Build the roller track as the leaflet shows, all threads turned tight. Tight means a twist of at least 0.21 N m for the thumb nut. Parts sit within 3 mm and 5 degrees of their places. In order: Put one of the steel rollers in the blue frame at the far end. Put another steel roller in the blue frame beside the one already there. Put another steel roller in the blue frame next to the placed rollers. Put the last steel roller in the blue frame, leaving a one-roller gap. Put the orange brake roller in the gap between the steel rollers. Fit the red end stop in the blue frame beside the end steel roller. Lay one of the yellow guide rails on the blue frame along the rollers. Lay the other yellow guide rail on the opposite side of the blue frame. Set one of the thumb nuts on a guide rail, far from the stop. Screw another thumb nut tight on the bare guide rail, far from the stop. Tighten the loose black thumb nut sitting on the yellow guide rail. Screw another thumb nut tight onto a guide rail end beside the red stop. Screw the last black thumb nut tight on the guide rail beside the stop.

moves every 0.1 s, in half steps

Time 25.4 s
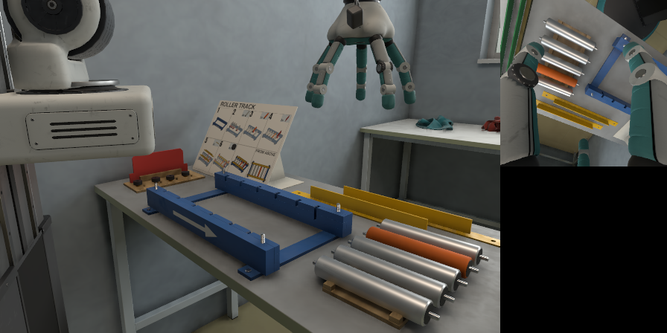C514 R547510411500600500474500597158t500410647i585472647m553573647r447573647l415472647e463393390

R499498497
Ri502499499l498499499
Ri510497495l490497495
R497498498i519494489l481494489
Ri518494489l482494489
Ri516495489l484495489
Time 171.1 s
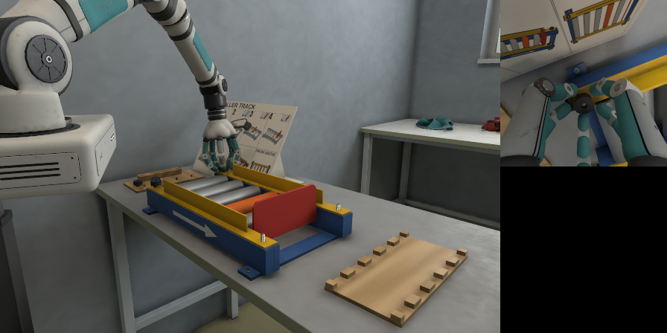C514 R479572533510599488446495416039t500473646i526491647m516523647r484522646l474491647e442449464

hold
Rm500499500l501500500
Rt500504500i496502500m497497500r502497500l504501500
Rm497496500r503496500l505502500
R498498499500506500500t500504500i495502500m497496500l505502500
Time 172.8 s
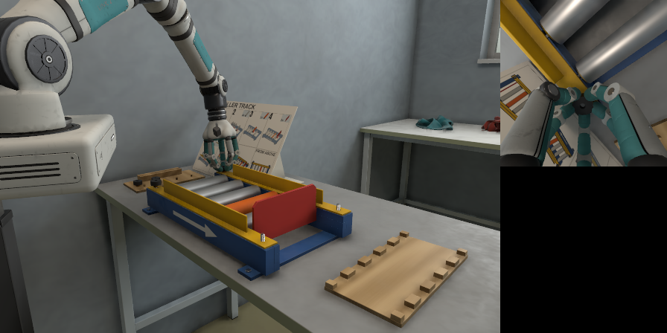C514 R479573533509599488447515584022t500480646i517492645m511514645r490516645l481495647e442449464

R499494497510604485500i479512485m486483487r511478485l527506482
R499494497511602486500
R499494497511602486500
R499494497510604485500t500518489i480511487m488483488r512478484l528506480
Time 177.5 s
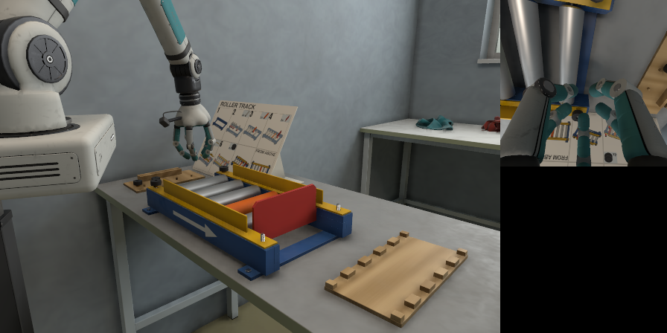C514 R459558516505600509501491600037t500474646i525492646m516521646r484522647l475492646e432423443

R469496471496406502500
R469498471496404502500
R469498471497402501500
R467500470497400498500
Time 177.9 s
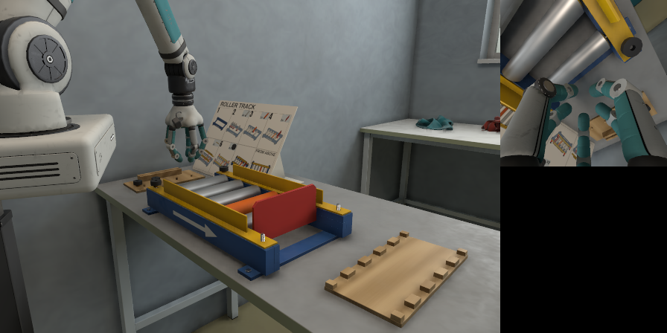C514 R453558510499600507436493576037t500474646i525492646m516521646r484522647l475492646e431421440

R467500470497398498500
R466502469497394498500
R464504467497390498500
R462504466498388496500
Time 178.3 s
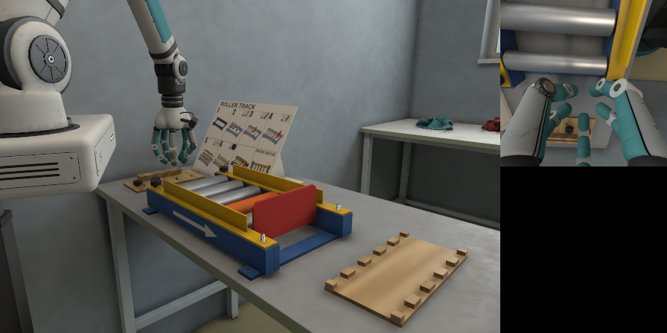C514 R445559504497600503400496507037t500474646i525492646m516521646r484522647l475492646e428419438

R462506466499388497500
R464508467499390497500
R464512467499390497500
R466516469502396497500
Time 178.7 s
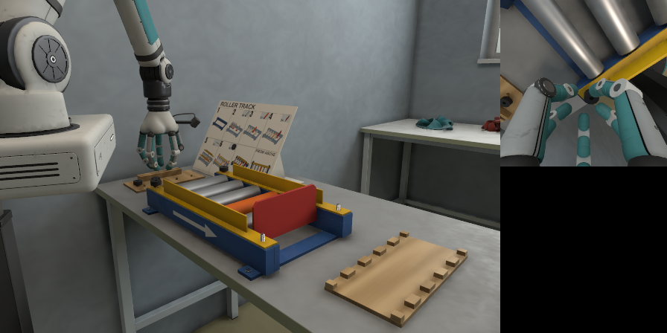C514 R437561497498600500426499432037t500474646i525492646m516521646r484522647l475492646e425417437

R471522472502410497500
R481530481501440498500
R490536489500466500500
R496534495
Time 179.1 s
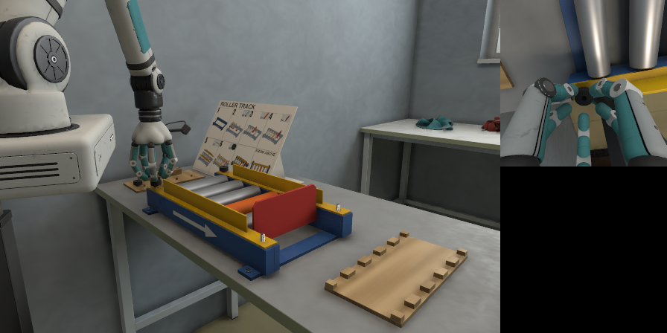C514 R434568494499600500458500409037t500474646i525492646m516521646r484522647l475492646e423419440

R499528497
R499514497
hold
hold
Rt500502500i499501500m499499500r501498500l501500500
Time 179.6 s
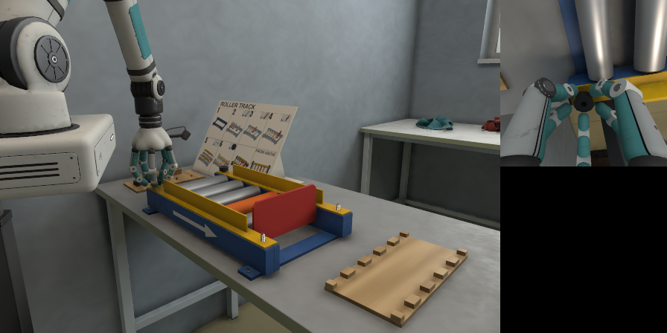C514 R433571494499600500458500409037t500474646i525492646m516521646r484522647l475492646e424421442

Rt500504500i496501500m498497500r503496500l504501500
Rt500504500
R501498498500504500500t500504500i496501500m497497500r503496500l504501500
R501498498499528497500t500505500i496502500m497497500r503496500l504501500
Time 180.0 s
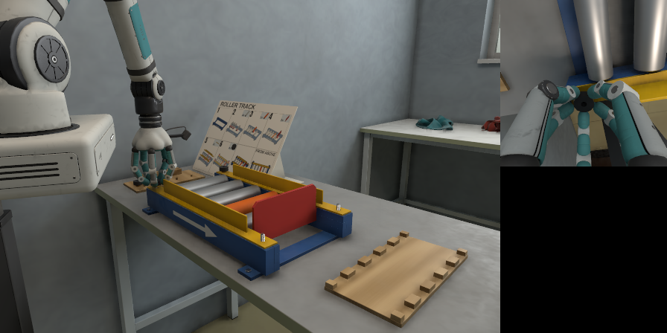C514 R434571494499600500455500411028t500478647i522493646m513518646r487518647l479493646e424421442

R500500500496554495500t500499500i496502500m497497500r503496500l504501500
R498500499495570492500t500499500i496502500m498496500r503496500l504501500
R498500499495576490500i501500500m501500500r500500499l504502500
R500500500495578490500t500504498i496502498m498497498r502496497l503501498
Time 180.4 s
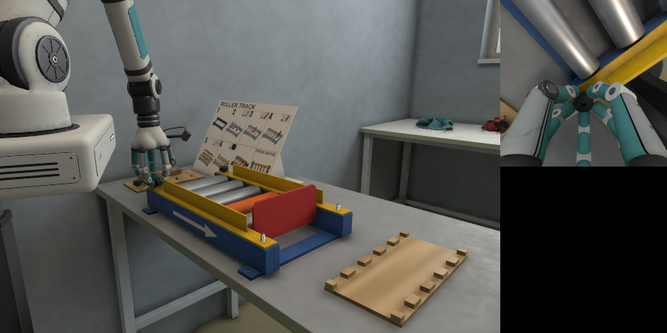C514 R434571494504600496417501445027t500477647i521492647m513517647r489517647l481494647e423421444

R501502498498574492500t500508497i491504495m494493496r505491495l508503496
R501502498500570493500t500511495i486506492m491489493r508487492l512504492
R499500497501578491500i486505493l513504493
R499500497500588488500
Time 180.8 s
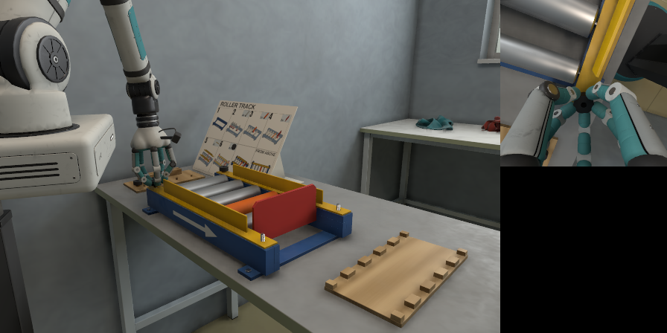C514 R434571495507599492400507498024t500479646i519493646m512515646r490516646l482495646e422422445

R499500497501594487500
R499500497502596485500l512503494
R499498497504594486500t500510495i488506493
R499498497506592487500
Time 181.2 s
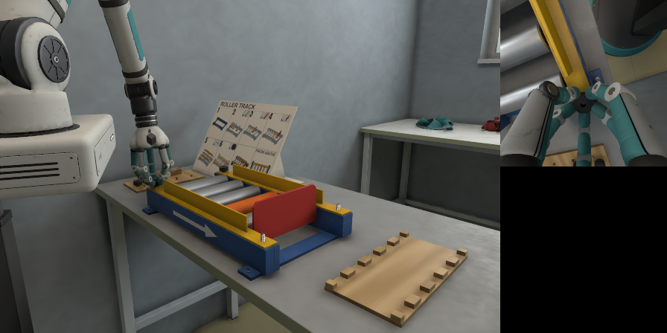C514 R434571495510599489423515563023t500478647i519492646m511515645r490516646l481494646e421423446

R500500496508594488500
R500498496510600488500
R500498496511604486500t500511495m494492496l514504493
R500500496509606487500
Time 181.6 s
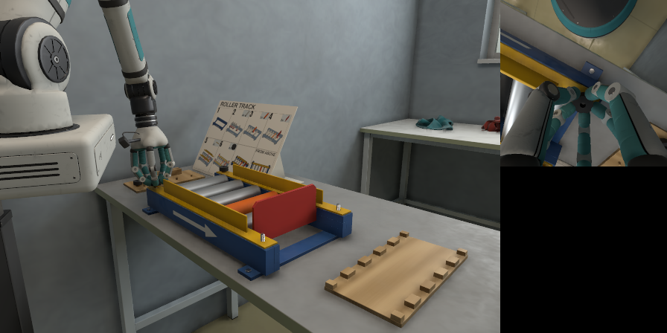C514 R434571495510599489487513598023t500479646i518492646m511515645r490516646l481495647e421423446

R499500497509606487500m494492495r507487493l515504492
R499500497510606488500
R499500497511606486500i490506495m494491495r507486492l515503491
R499498497511606486500
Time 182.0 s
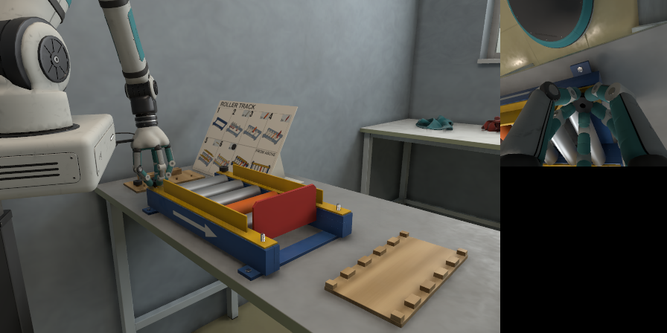C514 R434571495510599488562503579023t500480646i517493645m511515645r489517647l480495647e421424447

R499500497509604487500
R499500497510604488500
R499498497511606486500
R499500497511606486500i492505496r508485491l516503491
